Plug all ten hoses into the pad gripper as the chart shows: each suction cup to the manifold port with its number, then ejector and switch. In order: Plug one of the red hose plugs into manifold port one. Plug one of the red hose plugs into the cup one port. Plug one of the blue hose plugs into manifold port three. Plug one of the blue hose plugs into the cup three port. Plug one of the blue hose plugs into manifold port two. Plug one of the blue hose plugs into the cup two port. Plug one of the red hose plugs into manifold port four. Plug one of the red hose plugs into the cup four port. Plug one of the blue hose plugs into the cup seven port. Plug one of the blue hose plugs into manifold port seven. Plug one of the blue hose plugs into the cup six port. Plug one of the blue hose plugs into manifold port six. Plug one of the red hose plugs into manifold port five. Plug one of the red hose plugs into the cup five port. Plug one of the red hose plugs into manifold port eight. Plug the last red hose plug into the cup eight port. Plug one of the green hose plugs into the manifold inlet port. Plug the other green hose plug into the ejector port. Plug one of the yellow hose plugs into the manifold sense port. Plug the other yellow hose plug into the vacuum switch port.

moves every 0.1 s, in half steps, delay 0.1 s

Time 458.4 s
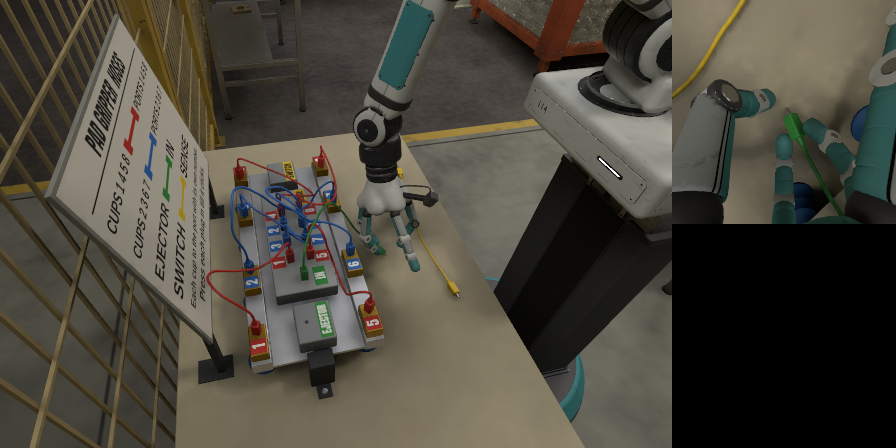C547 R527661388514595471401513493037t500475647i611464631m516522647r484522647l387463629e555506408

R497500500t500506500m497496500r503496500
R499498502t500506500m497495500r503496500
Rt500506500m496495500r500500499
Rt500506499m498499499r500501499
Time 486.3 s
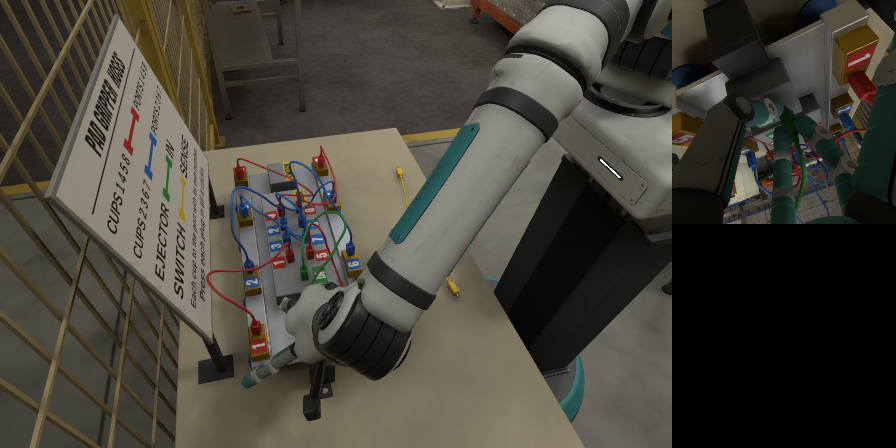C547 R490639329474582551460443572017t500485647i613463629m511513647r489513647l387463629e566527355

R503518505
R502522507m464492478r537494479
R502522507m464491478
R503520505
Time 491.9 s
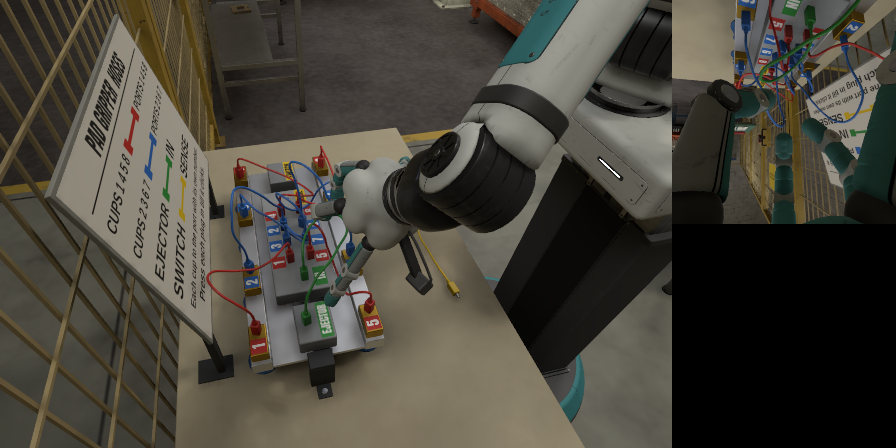C547 R504600350461572557419444517036t500474647i613464630m516521647r485521646l388464630e585493373

R524498566521474484500
R525498567521474481500
R524498569521476481500
R524500569521476481500
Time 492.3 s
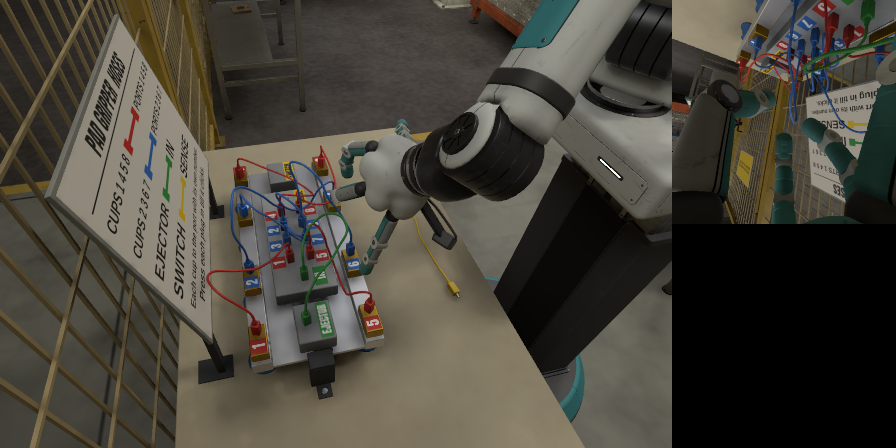C547 R509600364459569560411454492036t500474647i613464630m516521647r485521646l388463630e589488379

R524500569521476481500
R526498570521476481500
R526498570521476481500
R527500571519476480500
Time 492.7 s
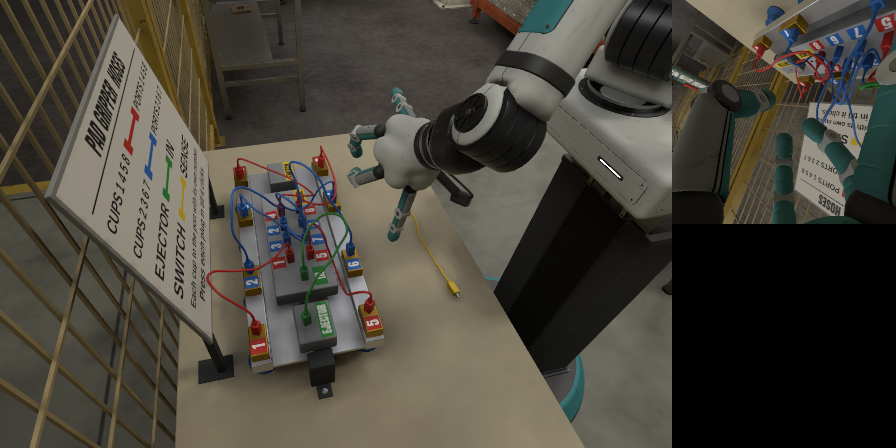C547 R514600378457566562410470469036t500474647i613464630m516521647r485521646l388463630e593484385

R526502573520478478500
R524504571520478478500
R523510567520480478500
R524516566520480475500
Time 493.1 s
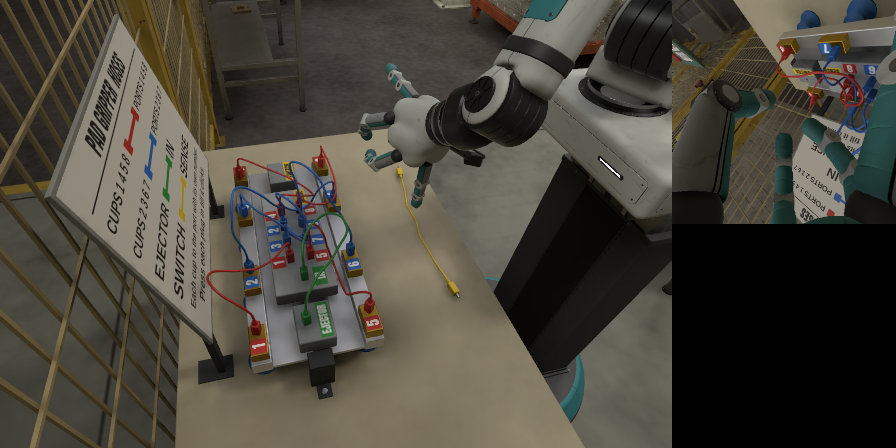C547 R519600393457563564413491451036t500474647i613464630m516521647r485521646l388464630e597481391

R524520563519480474500
R522524565519482474500
R522526565520484472500
R524526563518484471500
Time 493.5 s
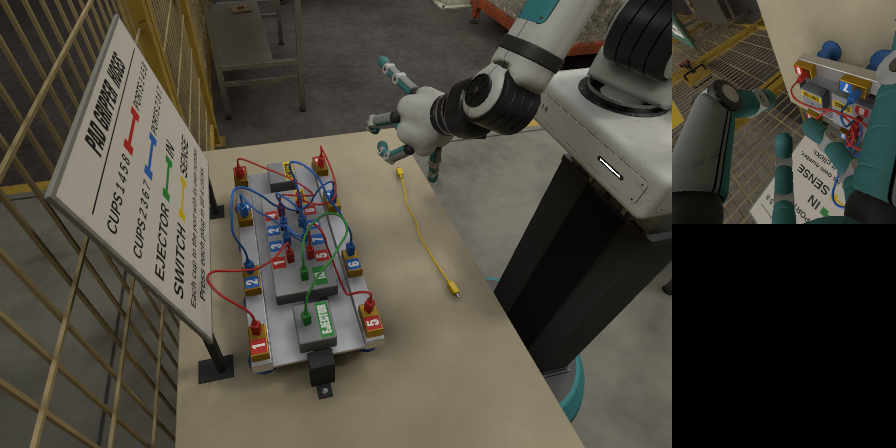C547 R524605407459562567422514439036t500474647i613464630m516521647r485521646l388463630e596480394

R524526563516484471500
R522528565516484471500
R522530565515484469500
R521532563515484469500
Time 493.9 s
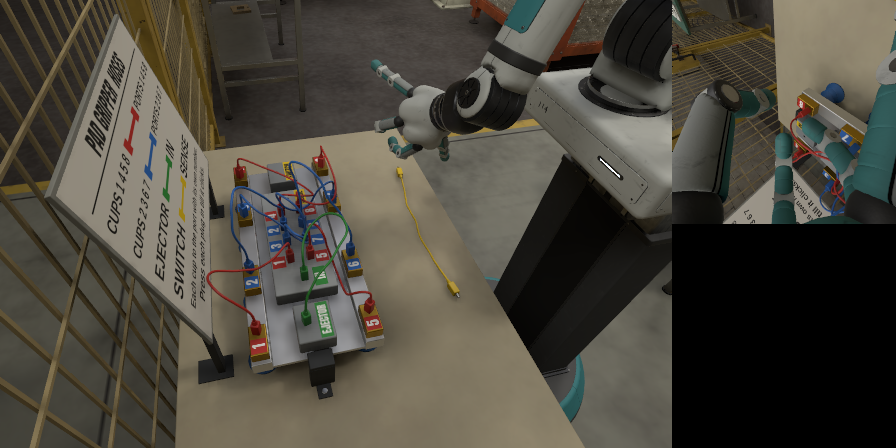C547 R529611420464562570436538433036t500474647i613464630m516521647r485521646l388463630e592481397

R519536559514486467500
R518540554511486468500
R517544549511486468500
R516546547509484466500
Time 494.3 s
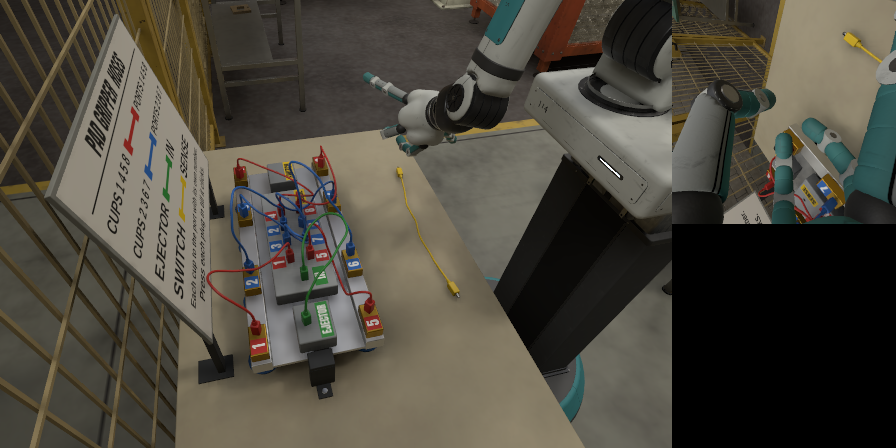C547 R534619432472563572456558432036t500474647i613464630m516521647r485521646l388463630e585484399

R514550543506484467500
R516552541505486468500
R514556540505484468500
R513560539504484467500
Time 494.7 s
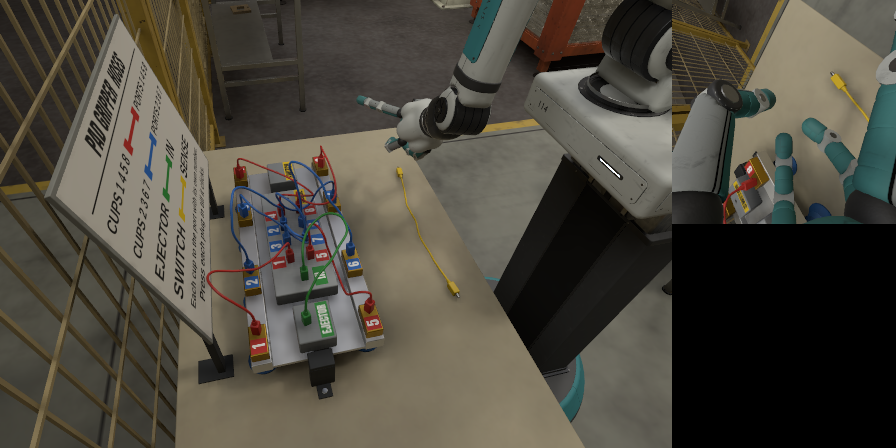C547 R537630441479565573479570432036t500474647i613464630m516521647r485521646l388463630e574490401

R514566540502488468500
R514570540501492473500
R512572533501498480500
R510566526500500487500
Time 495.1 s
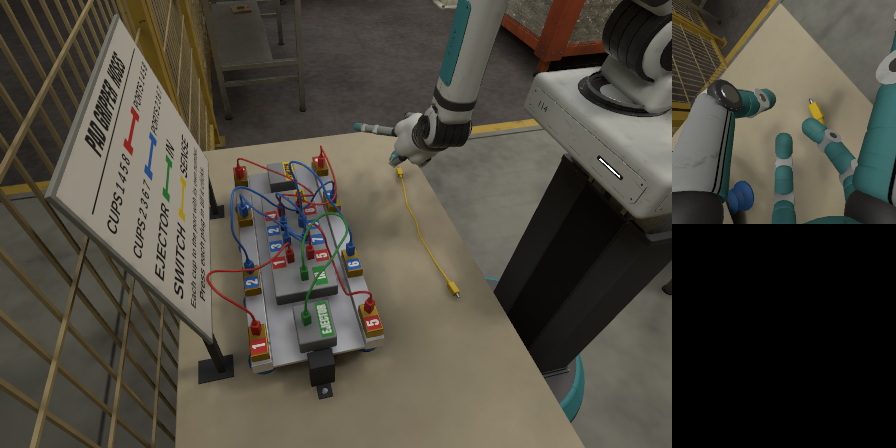C547 R540644449488568573503573432036t500474647i613464630m516521647r485521646l388463630e561501405

R507548516499502494500
R507528508
R503512503
R502502501500500500500
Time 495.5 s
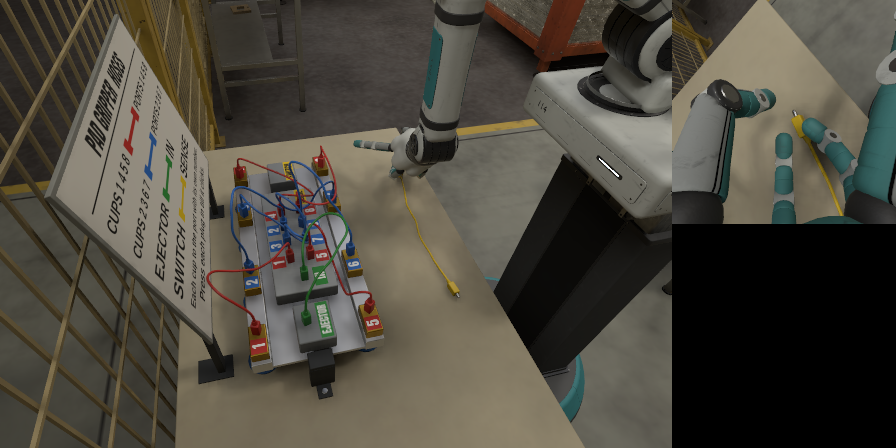C547 R541655453493568573507573432036t500474647i613464630m516521647r485521646l388463630e552511408

hold
hold
hold
R500510500502502501500
